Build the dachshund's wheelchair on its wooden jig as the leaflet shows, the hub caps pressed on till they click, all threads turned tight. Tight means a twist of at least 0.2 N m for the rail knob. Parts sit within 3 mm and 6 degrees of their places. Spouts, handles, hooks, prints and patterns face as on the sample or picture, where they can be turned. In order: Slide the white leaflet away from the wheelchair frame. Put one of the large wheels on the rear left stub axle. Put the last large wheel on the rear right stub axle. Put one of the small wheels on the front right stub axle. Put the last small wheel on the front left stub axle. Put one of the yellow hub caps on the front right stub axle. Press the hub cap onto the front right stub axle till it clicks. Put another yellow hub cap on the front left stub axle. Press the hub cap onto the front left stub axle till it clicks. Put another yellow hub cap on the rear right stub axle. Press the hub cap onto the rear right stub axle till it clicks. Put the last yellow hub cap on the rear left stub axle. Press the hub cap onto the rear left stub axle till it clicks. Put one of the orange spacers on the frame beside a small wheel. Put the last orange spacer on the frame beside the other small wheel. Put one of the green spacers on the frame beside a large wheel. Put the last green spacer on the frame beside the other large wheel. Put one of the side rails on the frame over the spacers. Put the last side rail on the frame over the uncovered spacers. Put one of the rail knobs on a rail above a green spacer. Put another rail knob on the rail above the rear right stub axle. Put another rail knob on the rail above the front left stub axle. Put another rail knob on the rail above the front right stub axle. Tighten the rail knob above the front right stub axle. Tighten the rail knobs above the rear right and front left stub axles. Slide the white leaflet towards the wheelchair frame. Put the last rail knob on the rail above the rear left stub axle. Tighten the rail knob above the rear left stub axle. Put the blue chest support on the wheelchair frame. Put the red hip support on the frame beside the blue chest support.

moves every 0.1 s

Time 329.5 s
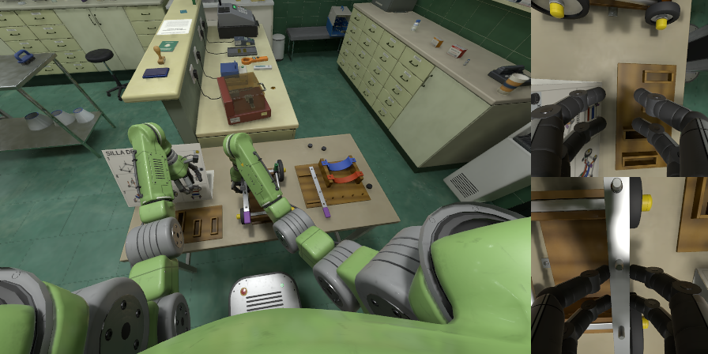C556 R481667348499600498401499486014t519485646i518516646m482516645r482485645e524626289 L431654344526596493514489402029t518522646i518477647m482478646r482523647e440608276 E492556

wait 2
Rt500516492i500474487m500475488r500524489
Rt500506498i500491497m500491497r500509497
Rt500499500i500501500m500501500r500499500
Rt500499500m500501500
Rt500499500i500501500m500501500r500499500
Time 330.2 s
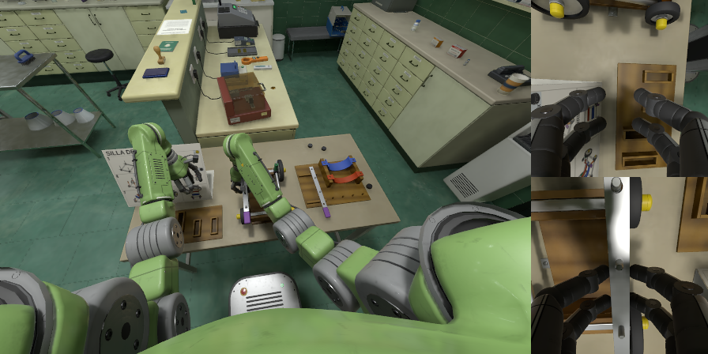C556 R480667348499600498401498486019t519483646i518518646m482518646r482483646e524626289 L431654344526596493514489402029t518522646i518477647m482478646r482523647e440608276 E492556

Rt500498500i500502500m500502500r500498500
Rt500496500i500503500m500503500r500497500
Ri500503500m500503500r500497500
Rr500497500
Rt500498500i500502500r500497500
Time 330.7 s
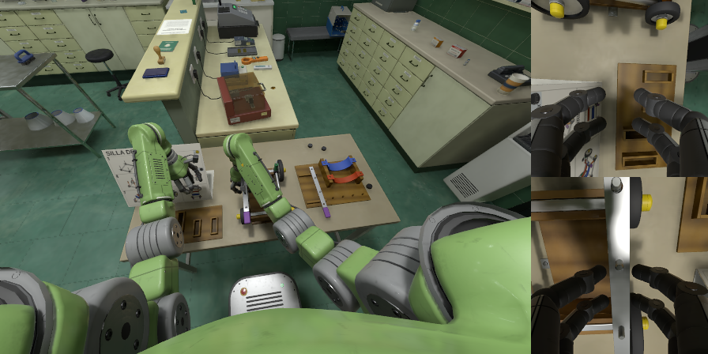C556 R481667348499600498401498486026t519479646i518521646m482521646r482480646e524626289 L431654344526596493514489402029t518522646i518477647m482478646r482523647e440608276 E492556

Rm500501500
R501494499
R501489499i500501500
R501487499m500501500
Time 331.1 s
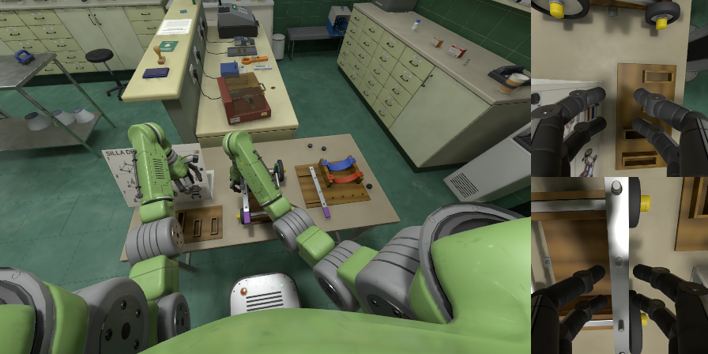C556 R480664348499600498401498486029t519478646i518523646m482522646r482478646e524625289 L431654344526596493514489402029t518522646i518477647m482478646r482523647e440608276 E492556

R501488499
R501492499
hold
R501499499
hold
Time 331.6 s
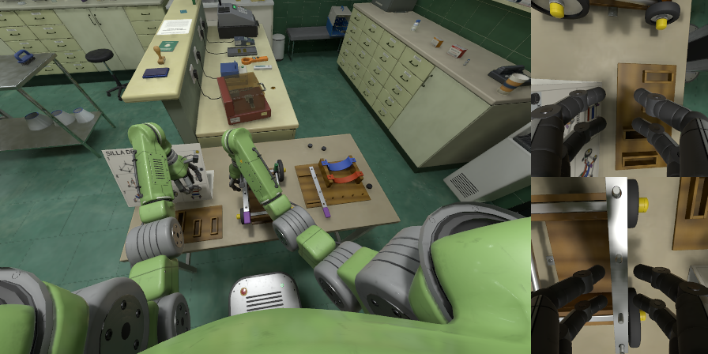C556 R480661348499600498401498486029t519478646i518523646m482523646r482478646e524623290 L431654344526596493514489402029t518522646i518477647m482478646r482523647e440608276 E492556

R503498500t500497500i500502500m500502500r500497500
R510494502
R519490505
R533491508
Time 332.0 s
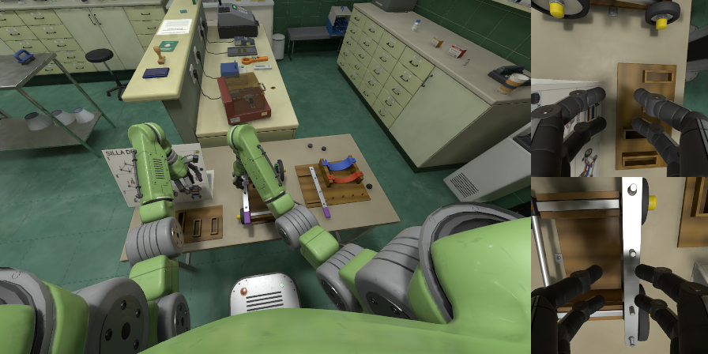C556 R486659350498600498401498486034t519475646i518525647m482525646r482475646e526622290 L432654344526596493514489402029t518522646i518477647m482478646r482523647e440608276 E492556

R546495509
R551501508
R551506506
R551510505
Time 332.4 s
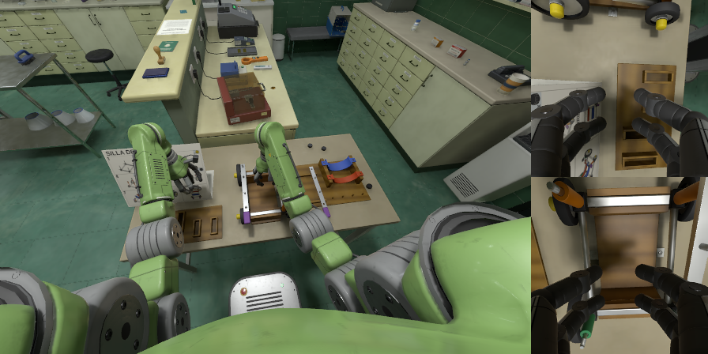C556 R508660354498600498401498486034t519475646i518525647m482525646r482475646e535623288 L431654344526596493514489402029t518522646i518477647m482478646r482523647e440608276 E492556

R550513504
R549515503
R549516503501499499500
R549518502
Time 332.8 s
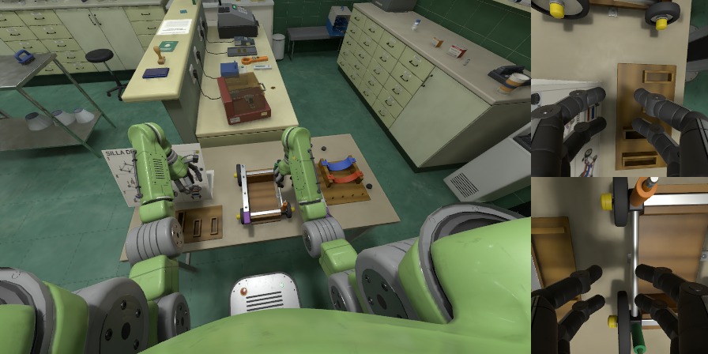C556 R529667356498600499401498485034t519475646i518525647m482525646r482475646e544627285 L431654344526596493514489402029t518522646i518477647m482478646r482523647e440608276 E492556

R548518502
R548519501
R548519501501500499500
R547519501
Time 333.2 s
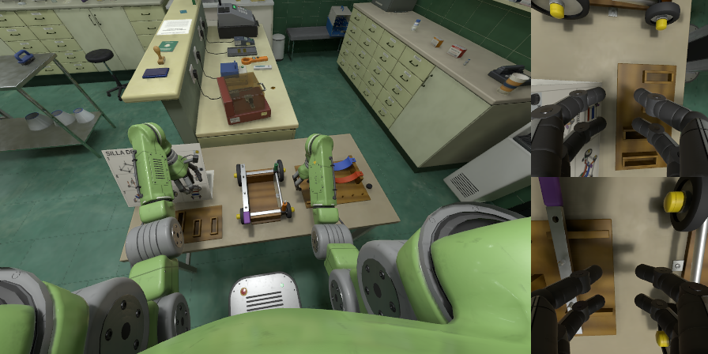C556 R550676357498600499401498485034t519475646i518525647m482525646r482475646e550631283 L431654344526596493514489402029t518522646i518477647m482478646r482523647e440608276 E492556

R546520501
R543519500501500499500
R538516500
R526512500
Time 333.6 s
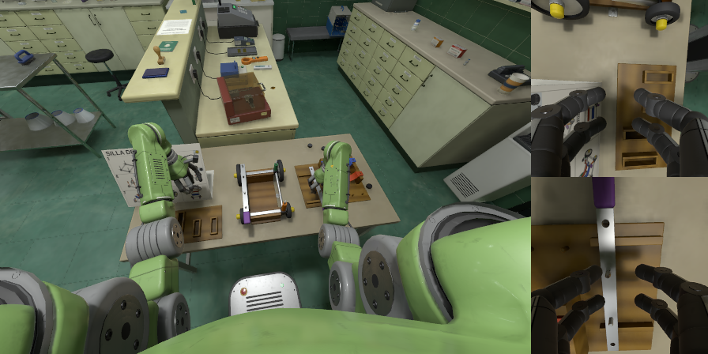C556 R568684358499600500401499485034t519475646i518525647m482525646r482475646e556633283 L431654344526596493514489402029t518522646i518477647m482478646r482523647e440608276 E492556

R515509500
R506504499
hold
R499499499500500499500
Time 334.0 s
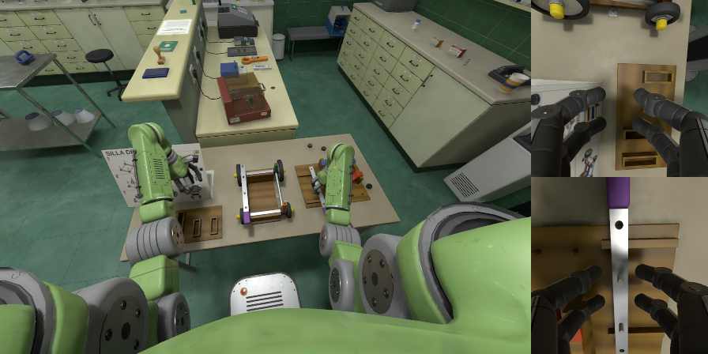C556 R571686358499600500401499485034t519475646i518525647m482525646r482475646e557634283 L431654344526596493514489402029t518522646i518477647m482478646r482523647e440608276 E492556

hold
R500501499
R500509499
R499517499501500499500
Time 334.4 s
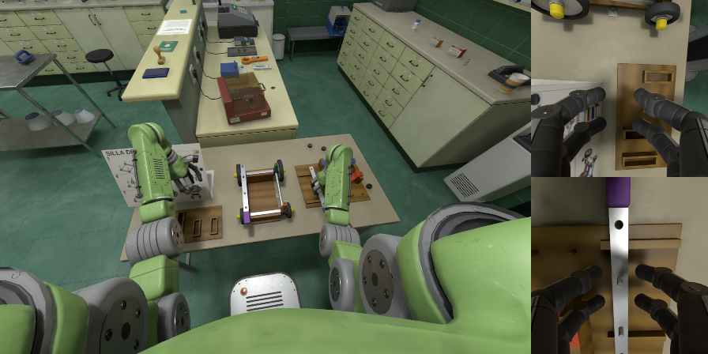C556 R571689358500600500401500485034t519475646i518525647m482525646r482475646e557634283 L431654344526596493514489402029t518522646i518477647m482478646r482523647e440608276 E492556

R499517499
R499512499
R500506499
hold
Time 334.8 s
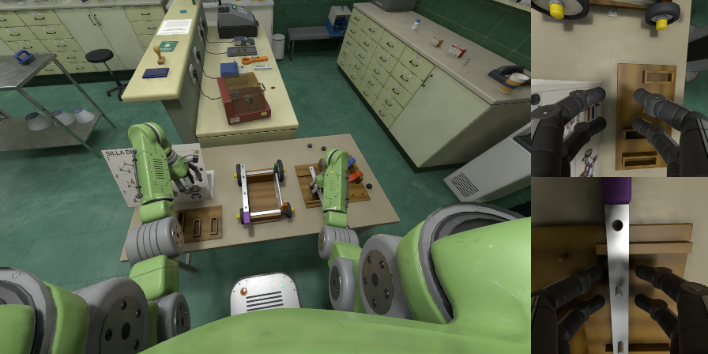C556 R570694358501600500401501485034t519475646i518525647m482525646r482475646e556636282 L431654344526596493514489402029t518522646i518477647m482478646r482523647e440608276 E492556

hold
Rt500502500i500497500m500498500r500502500
Rt500507500i500492500m500493500r500507500
Rt500511500i500488500m500489500r500511500
Rt500510500i500493500m500490500r500511500
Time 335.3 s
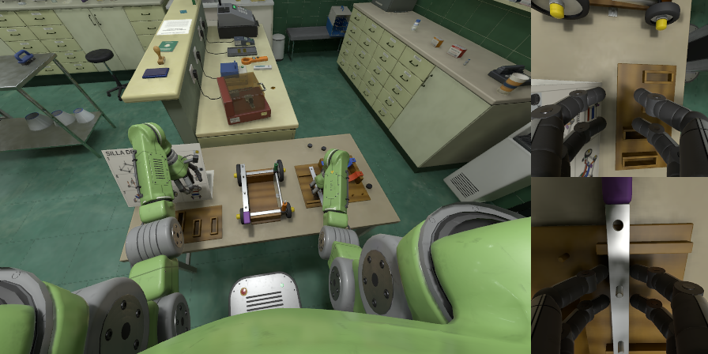C556 R570693358501600501401501485018t519483646i518517647m482517646r482482646e556636282 L431654344526596493514489402029t518522646i518477647m482478646r482523647e440608276 E492556

Rt500505499i500491497m500491498r500508498
Rt500512494i500479490m500481491r500519491
Rt499521488i500467481m500469482r500530483
Rt500522488i500467481m500468482r500531482
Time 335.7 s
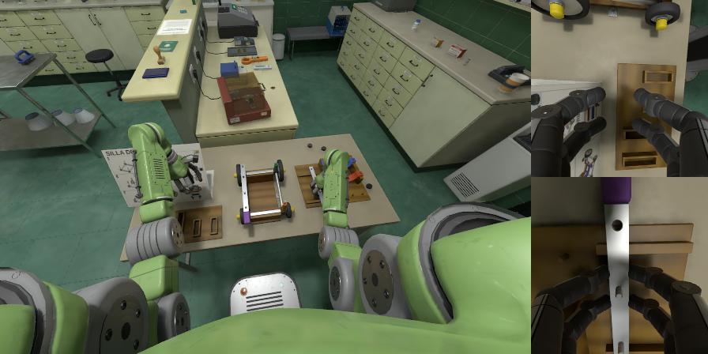C556 R570694358501600501401501485015t518484645i518515646m482515645r482484645e556636282 L431654344526596493514489402029t518522646i518477647m482478646r482523647e440608276 E492556

R500499499i500468482m500469483r500530483
hold
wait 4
R499498499
hold
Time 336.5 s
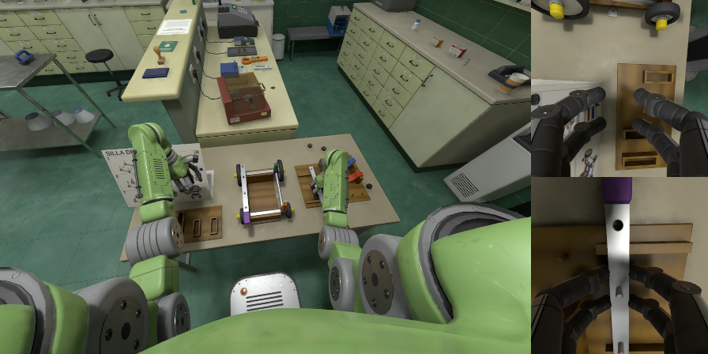C556 R570693358501600501401501485014t519485645i518515645m482515645r482485645e556636282 L431654344526596493514489402029t518522646i518477647m482478646r482523647e440608276 E492556

hold
hold
R500492499
R498485499
R488482498
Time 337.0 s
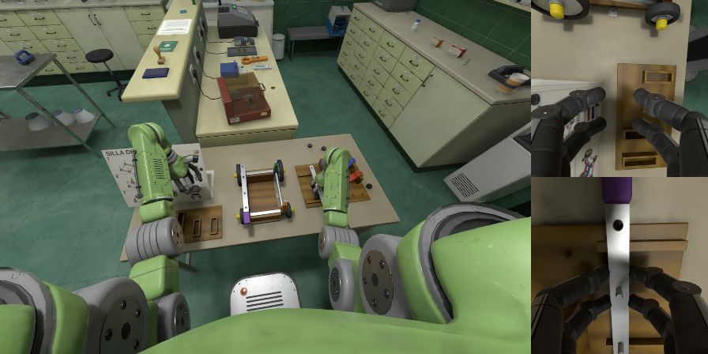C556 R570690358501600501401501485014t519485645i518515646m482515645r482485645e556635282 L431654344526596493514489402029t518522646i518477647m482478646r482523647e440608276 E492556

R478481497
R470475496
R464471494
R462469493
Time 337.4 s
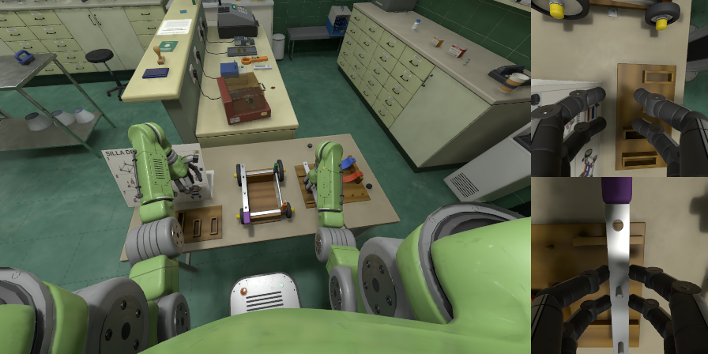C556 R558680357501600501401501485014t519485645i518515645m482515645r482485645e553634280 L431654344526596493514489402029t518522646i518477647m482478646r482523647e440608276 E492556

R462469491
R462470490
R461471489499501501500
R459473488
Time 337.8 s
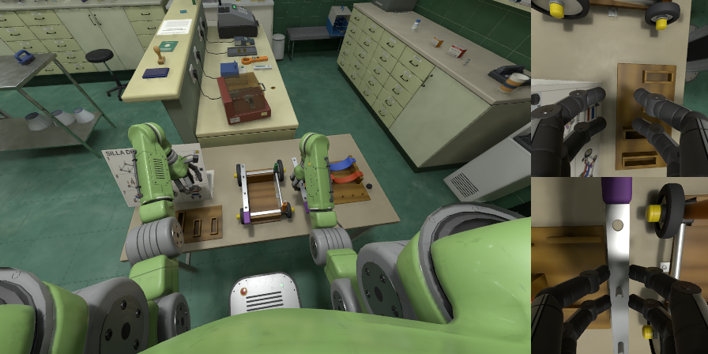C556 R541667353501600501401501486014t519485645i518515645m482515645r482485645e548630279 L431654344526596493514489402029t518522646i518477647m482478646r482523647e440608276 E492556

R459475488
R462480488
R466485490
R477492493
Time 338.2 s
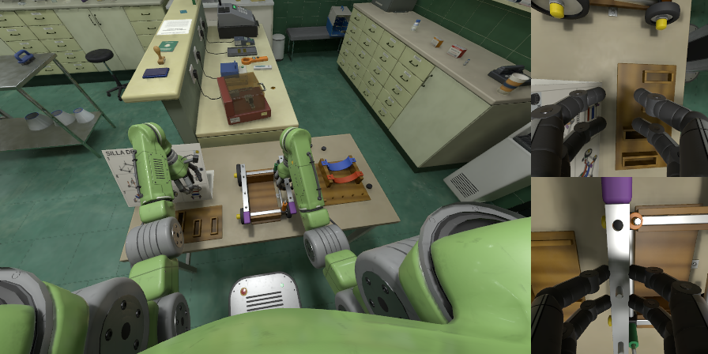C556 R524659348501600501401501486014t519485645i518515645m482515645r482485645e544624278 L431654344526596493514489402029t518522646i518477647m482478646r482523647e440608276 E492556

R487499495
R495501497
hold
hold
